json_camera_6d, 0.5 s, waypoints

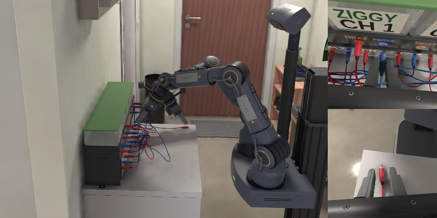R 106 60 2133, 56 73 39, 19 35 -92, 25. L -112 49 1871, -58 76 30, 3 -35 94, 11. Base. Camera 858, 1 -93 -36
{"right": {"position": [0.106, 0.060, 2.133], "rotation": [0.808, -0.587, -0.058, 0.187, 0.349, -0.918], "gripper": 0.025}, "left": {"position": [-0.112, 0.049, 1.871], "rotation": [-0.815, -0.551, -0.181, 0.029, -0.351, 0.936], "gripper": 0.011}, "base": [0.000, 0.000, 0.000]}

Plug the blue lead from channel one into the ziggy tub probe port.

{"right": {"position": [0.106, 0.060, 2.133], "rotation": [0.808, -0.587, -0.059, 0.187, 0.349, -0.918], "gripper": 0.025}, "left": {"position": [-0.118, 0.050, 1.871], "rotation": [-0.814, -0.552, -0.180, 0.031, -0.352, 0.936], "gripper": 0.000}, "base": [0.000, 0.000, 0.000]}
